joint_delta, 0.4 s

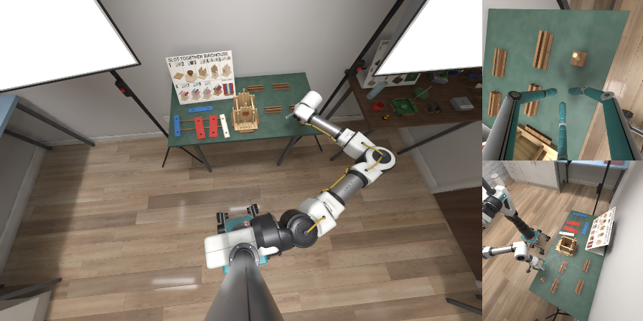R joints 109 70 -113 102 75 -65 -121, 662 -486 98, 36 -10 -93, -85 37 -37, 28, tips 0 -20 199, 18 10 199, -17 10 199. Torso joints 298. Base. Camera 99 -22 997, 35 -7 -93, -21 -98 0

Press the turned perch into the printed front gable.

R474364523133735349246501i501500500m500500500 B500500500
